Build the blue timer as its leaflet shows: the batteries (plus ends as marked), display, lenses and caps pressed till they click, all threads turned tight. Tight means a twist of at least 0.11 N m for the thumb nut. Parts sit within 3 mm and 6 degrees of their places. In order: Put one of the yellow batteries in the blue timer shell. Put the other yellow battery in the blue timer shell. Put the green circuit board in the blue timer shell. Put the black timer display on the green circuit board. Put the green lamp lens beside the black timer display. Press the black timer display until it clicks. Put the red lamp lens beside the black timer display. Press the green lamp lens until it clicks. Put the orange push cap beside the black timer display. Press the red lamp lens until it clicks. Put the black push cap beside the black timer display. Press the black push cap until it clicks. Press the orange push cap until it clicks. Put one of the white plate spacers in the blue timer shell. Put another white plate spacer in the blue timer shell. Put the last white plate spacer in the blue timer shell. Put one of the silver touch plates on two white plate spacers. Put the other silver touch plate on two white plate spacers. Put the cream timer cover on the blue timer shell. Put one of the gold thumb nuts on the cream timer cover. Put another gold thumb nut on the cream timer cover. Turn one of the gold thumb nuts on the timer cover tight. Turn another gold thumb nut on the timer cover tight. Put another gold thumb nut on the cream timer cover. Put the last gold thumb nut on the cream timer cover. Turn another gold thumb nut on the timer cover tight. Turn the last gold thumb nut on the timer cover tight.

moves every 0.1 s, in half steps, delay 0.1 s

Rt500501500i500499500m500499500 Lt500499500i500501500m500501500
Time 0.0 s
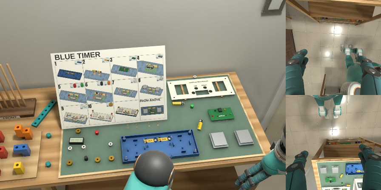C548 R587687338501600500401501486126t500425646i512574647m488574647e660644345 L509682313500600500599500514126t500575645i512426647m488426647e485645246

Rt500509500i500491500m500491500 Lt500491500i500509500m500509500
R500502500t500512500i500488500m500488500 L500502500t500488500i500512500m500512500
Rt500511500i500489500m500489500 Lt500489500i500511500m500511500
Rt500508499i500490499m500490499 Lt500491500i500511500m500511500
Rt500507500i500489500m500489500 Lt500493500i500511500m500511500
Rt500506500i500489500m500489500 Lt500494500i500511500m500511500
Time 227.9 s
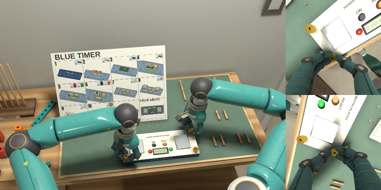C548 R550734413500600502454498589008t500487645i512513646m488513646e622681392 L489732385497600502581504441008t500513645i512489647m488487647e421680359

R496500500501616502500 L499500498499612498500
R496500502500616500500e491492504 L497500499499612498500
R496500502500616500500 L497500499500612500500
R497500504500616500500 L497500499500612500500e494504496
R497500504500616500500 L497500499500612500500
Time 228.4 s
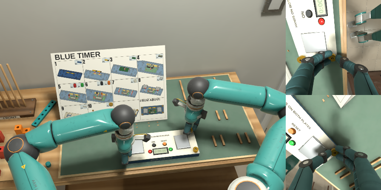C548 R549734414502600501558497581008t500487645i512513646m488513646e620679393 L489732384499600503488503401008t500513645i512489647m488487646e419684358

R499500503500612500500 L498500501500608500500
R499500503500592500500 L498500501500590500500
R501500502500566500500 L498500501500564500500
R501500502500536500500 L500500500500534500500
hold
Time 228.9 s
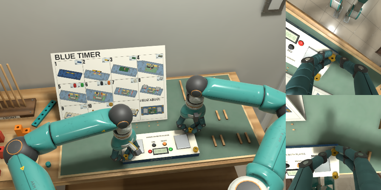C548 R549734414503600499599497512008t500487645i512513646m488513646e619679394 L488732384501600502420502440008t500513645i512489647m488487646e418686358

L500500500500502500500
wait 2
Rt500508497i500496499m500493498 L500498500t500490496i500508497m500509497
R500498500500496500500t500503499i500498499m500498499 L500496500500496500500t500497499i500503499m500503499
R502494499502476499500t500499500i500501500m500501500 L500494500500476500500t500501500i500499500m500499500
R504492498502450499500t500498500i500502500m500502500 L501490502500450500500t500502500i500498500m500498500
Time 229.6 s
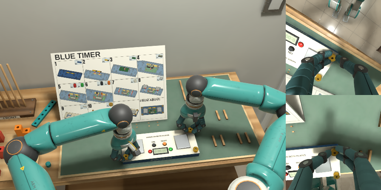C548 R549734414503600499599497511009t500487645i512513646m488513646e619679394 L488732384501600502419502441009t500514646i512489647m488487647e418686358

R503492496500420500500t500498500i500503500m500503500e505496496 L502492499500420500500t500503500i500497500m500497500
R501494497500396500500e505496496 L502496499500398500500t500503499i500496499m500497499e502480499
R501498497500386500500i500501500m500501500 L502500499500388500500i500497500
R502500499500384500500t500498500 L502498499500386500500i500496500
R502500499499384498500i500501500 L502500499500386500500t500501500
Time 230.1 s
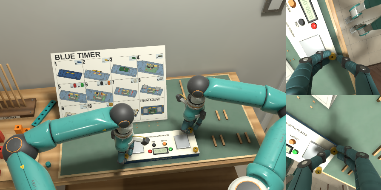C548 R550732414502600502562497578015t500484646i512516646m488516646e620679393 L489731384500600503484503401017t500518645i512485646m488483646e419682358

R502500499500384500500m500501500e505500496 L503500501500386500500
R502502499498384501500t500499500 L503500501500386500500e507480501
R503500501500384500500 L503500501500386500500m500501500
R504500503500384500500 L502500504500386500500
R503500501499384498500 L500502504500386500500
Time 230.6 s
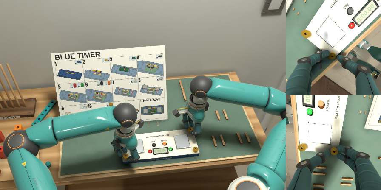C548 R550732414499600502459498591018t500482646i512517646m488517646e622679392 L489730384497600503580504440019t500518645i512482647m488482646e421678358

R501500502500384500500m500500501 L499500503500384500500e502486499
R501500502500384500500 L500500500500386500500
R501500502500384500500 L499500503500386500500
R499500503500384500500e497502504 L499500503500386500500e502484495
R499500503500384500500 L499500503500386500500
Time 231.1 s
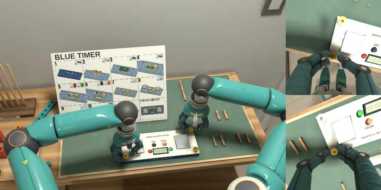C548 R550732414498600500400498504018t500482646i512517646m488517647e622682392 L489731385496600500591503542019t500519645i512482647m488483646e422675358

R499498503500384500500 L498498501500386500500
R499500503500384500500 L498500501500386500500
R498502501500384500500 L498500501500386500500e496478491
R498500501500384500500 L498500501500386500500
R498500501500384500500e493504508 L497500499500386500500
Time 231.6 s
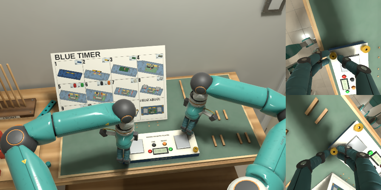C548 R550732415499600497451497413018t500482646i512517646m488517647e621684394 L489731385499600498505502600019t500519645i512482647m488483646e421671357

R497500499500384500500 L497500499500386500500
R497500499502384499500 L497500499500384500500
R497500499502384499500e494504505 L497498499500384500500
R497500499500388500500 L499500498500390500500
R499502498500408500500 L499502498500410500500e498482492
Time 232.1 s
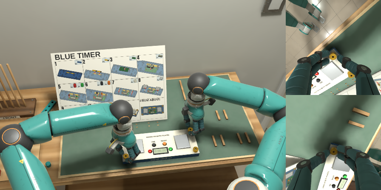C548 R550732415502600497546497411018t500482646i512517646m488517647e619685395 L488731385501600499420501560019t500519645i512482647m488483646e420666354

R499506498500434500500 L499506498500436500500
R500506500500464500500 L501506497500466500500
R500506500 L500506500
R500504500
hold
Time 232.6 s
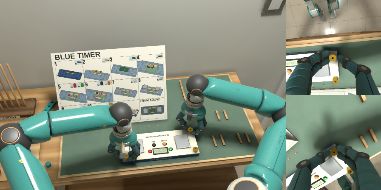C548 R549733415503600499590497456018t500482646i512517646m488517647e618687396 L488732385501600501400501502019t500519645i512482647m488483646e420664353

hold
R500500500500502500500t500505500i500497501m500495500 L502500499500502500500t500497501i500505500m500503501
R500500500500506500500t500506500i500496501m500494500 L502500499500506500500t500496501m500504501
R500500500500510500500m500494500 L500500500500510500500t500495500i500505500m500505500
R500500500500514500500t500500499i500494500m500494500 L500500500500514500500t500499500i500506500m500506500
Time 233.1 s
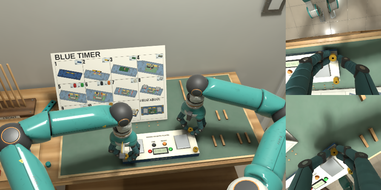C548 R549734415503600499588497453012t500485646i512515647m488513647e618687396 L488732385501600500400501506014t500516646i512486647m488485647e420664353

R503500501500530500500t500503499i500498499m500498499 L500500500500530500500t500500499i500506499m500502499
R503500501500552500500t500508497i500494498m500494498 L501500502500550500500
R501500502500580500500t500514495i500492496m500492496e505492497 L501502502500578500500t500495498i500502499m500503498
R501500502500602500500t500517493i500490496m500489495 L501502502500600500500t500490497i500505498m500507498e501514506
R503500501500612500500 L501500502500610500500t500487496i500507497m500508498
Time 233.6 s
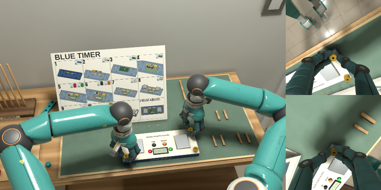C548 R549734415502600498554497416008t500486646i512512647m488511647e619686395 L488732385501600499415502552010t500516645i512489647m488488646e420667354

R504500500500614500500i500490496m500489495 L503500501500614500500t500487495i500509496m500509497
R502500499500614500500 L503500501500614500500t500487494i500510495m500510496
R502500499500614500500 L503500501500612500500t500486494i500511495m500511496
R502500499500614500500 L504500498500612500500e505510506
R501500497500616500500 L504500498502614499500
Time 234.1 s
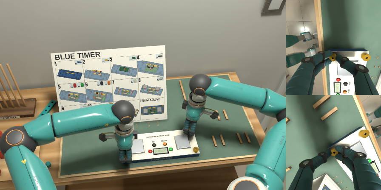C548 R550734415500600497461497408008t500487646i512512647m488511647e621684394 L489732385499600498494502600008t500514645i512490646m488488647e421672357

R501500497500616500500e506486493 L504500498502614499500
R501500497500614500500 L504500498500612500500
R500498496500614500500 L503500496500612500500
R498500496501614502500 L503500496500614500500e502510504
R498500496501614502500 L503500496500614500500
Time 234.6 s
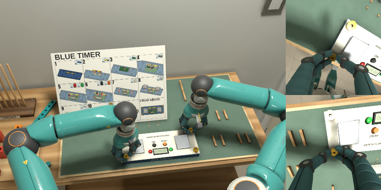C548 R551734414499600499400499502008t500487646i512512647m488511647e622682392 L489732385497600499590503544008t500514645i512490646m488489647e421676358

R499500498500614500500 L501500497500612500500
R497500499500614500500 L499500498502612499500
R497500499500614500500 L498500496502614499500e497508499
R497500499500616500500e495494503 L498500496500614500500
R496500500500616500500 L499500498500612500500
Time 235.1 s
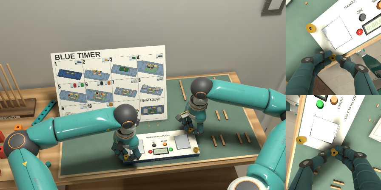C548 R550734414500600502455498589008t500487646i512512647m488511647e622681392 L489732384497600503581504442008t500514645i512489646m488488647e421679358

R496500500500614500500 L497500499500612500500
R496500502500614500500e493492503 L497500499500612500500
R496500502500614500500 L496500500500612500500
R496500502500616500500 L496500500500614500500
R499500503500616500500 L496500502500614500500e495510498
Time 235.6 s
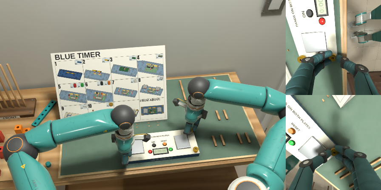C548 R549734414502600501558498581008t500487646i512512647m488511647e620680393 L489732384500600503489503401008t500514645i512489646m488488647e419683358

R499500503500610500500 L498500501500610500500
R501500502499590498500 L498500501500588500500
R501500502499566498500 L498500501500564500500
R501500502502536499500 L498500501500534500500t500491497i500508497m500508497
Lt500490496i500509496
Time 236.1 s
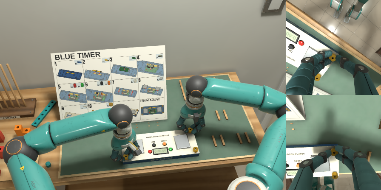C548 R549734414503600499599497512008t500487646i512512647m488511647e619680394 L488732384501600502420502440008t500514645i512489646m488488647e418686358

L500500500500502500500t500489496i500510496m500510496
Lt500487494i500511495m500511495
Li500512495
Rt500511495i500492497m500492497 Lt500491497i500508497m500507497
R503498501t500504499i500497499m500497499 L500498500t500497499i500503499m500502499
R503496501500494500500t500499500i500501500m500501500e501492497 L500496500500496500500t500501500i500499500m500499500
R502494499500474500500t500498500i500502500m500502500e499492498 L500494500500476500500t500502500i500498500m500498500
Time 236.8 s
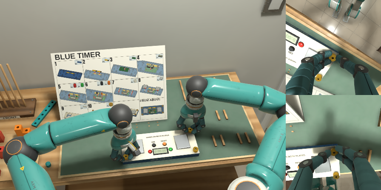C548 R549734414504600500599497511009t500486646i512512647m488511647e619680394 L488732384501600502419502441009t500515646i512489647m488487647e418686358

R502492499500450500500t500497500i500504500m500504500 L500492500501450502500t500503500i500497500m500497500
R502494499500420500500t500497499i500504500m500504500 L502494499500420500500t500504500i500496500m500497500e502482499
R501498497498396501500m500504500 L502498499500398500500t500502500
R501500497498386501500 L502498499500388500500i500496500m500497500
R502500499500384500500e505498496 L502500499500386500500i500498500
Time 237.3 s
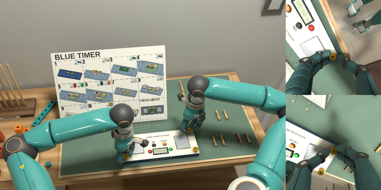C548 R550732414502600501570498572018t500481646i512517647m488516647e620679394 L489731384500600503474503404018t500519646i512484647m488484647e419683358

R502500499500384500500 L503500501500386500500m500499500e508486503
R502498499500384500500 L503500501500386500500
R503500501500384500500 L503500501500386500500
R503500501500384500500 L503500501500386500500e507484501
R503500501500384500500 L501500502500386500500
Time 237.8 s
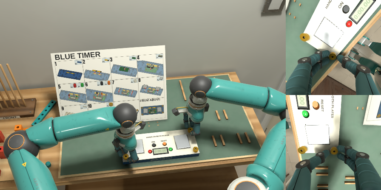C548 R550733414500600502468499595019t500481645i512517647m488517647e621680393 L489731384497600502573504432019t500519646i512483647m488482647e420679358

R501500502500384500500 L501500502502384499500
R501502502498384501500 L501502502500386500500e501484497
R501500502498384501500 L499500503500386500500
R501500502500384500500 L499500503500386500500
R499500503500382500500e495500503 L499500503500386500500
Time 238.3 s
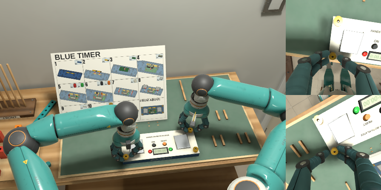C548 R551732414498600500403498525019t500481645i512517647m488517647e622682392 L489731385496600500597504522019t500519646i512483647m488482647e422675358

R499500503500384500500 L499498503500386500500e497484495
R499498503500384500500 L496500502500386500500
R498500501500384500500 L498498501502386499500
R498504501500384500500 L498502501500384500500e497484493
R498500501500384500500 L498500501500384500500
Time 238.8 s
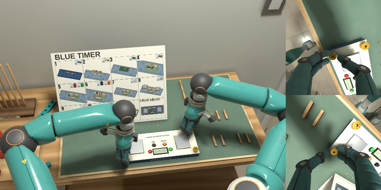C548 R550732415500600497442497418019t500481645i512517647m488517647e621683393 L489731385499600498515502599019t500519646i512483647m488482647e421672357

R498498501500384500500 L497500499500386500500
R498500501500384500500 L497500499500386500500e495478489
R497500499500384500500 L497500499500386500500
R497500499500384500500 L499498498500386500500
R497502499500388500500 L499500498499390498500
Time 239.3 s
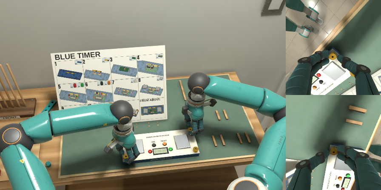C548 R550732415502600497547496412019t500481645i512517647m488517647e619686395 L488731385501600499420501560019t500519646i512483647m488482647e421666354

R499502498500408500500e496498502 L499504498499410498500
R499504498500434500500 L499506498500436500500
R500506500500464500500 L499504498500466500500
R500506500 L500504500500488500500
R500504500 L500504500
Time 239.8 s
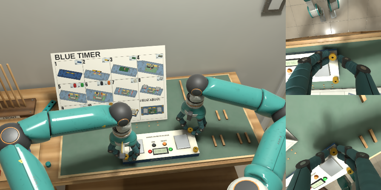C548 R549734415504600498590496457019t500481645i512517647m488517647e618687396 L488732385502600501400502502019t500519646i512483647m488482647e420663353

hold
hold
hold
R500500500498502501500t500505500i500494500m500495500 L500500500500504500500t500494500i500506500m500506500
R500500500498506501500 L501500502500506500500
R500500500500510500500t500505500i500494500m500495500 L501500502500508500500t500494500i500506500m500506500
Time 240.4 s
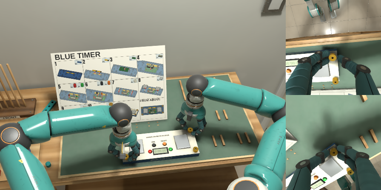C548 R549734414503600498590496456018t500482645i512517647m488517647e618687396 L488732385502600501400502503017t500518646i512483647m488483647e420664353

R501500502500514500500t500499500i500494500m500494500 L500500500500514500500t500499499i500502499m500506499e502496499
R501500502500530500500t500499500i500499500m500494500 L500500500500530500500t500496499i500504499m500503499
R503500501500552500500t500504499i500496499m500497499 L501500502500552500500t500491496i500507497m500506497
R501500502502580499500t500511496i500494497m500495497 L501502502500580500500t500488495i500509497m500507497
R501500502502602499500t500513495i500493497m500493496 L501500502500600500500t500488495
